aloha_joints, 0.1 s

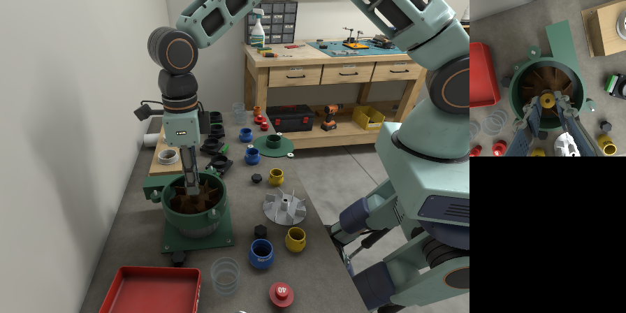R joints 16 48 49 92 -40 60 -153, 546 153 141, 0 0 -100, 30 -95 0, 26. Torso joints 376. Base. Camera 356 551 505, 18 -80 -57, -98 -21 -2
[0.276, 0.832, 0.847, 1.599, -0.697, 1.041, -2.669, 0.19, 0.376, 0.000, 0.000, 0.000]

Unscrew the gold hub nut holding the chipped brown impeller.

[0.295, 0.842, 0.870, 1.602, -0.708, 1.040, -2.762, 0.00, 0.376, 0.000, 0.000, 0.000]
